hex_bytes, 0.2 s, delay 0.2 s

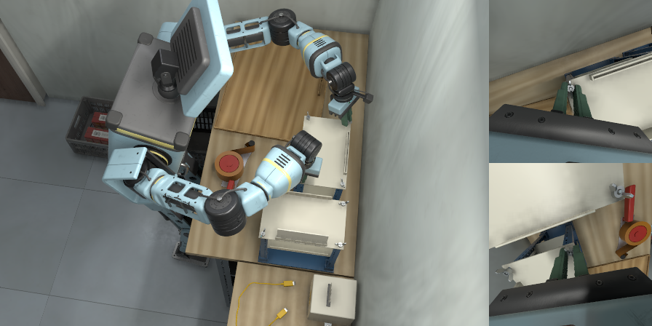R 147 1508 730, 0 100 0, -96 0 26, 12. L 315 1508 945, 21 96 -17, -64 1 -76, 12. Base. Camera 1778, -2 89 46, 100 2 0

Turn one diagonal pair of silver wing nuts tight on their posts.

8008008008017FF8ABFB88097FA80076B750ABBFFF800800800
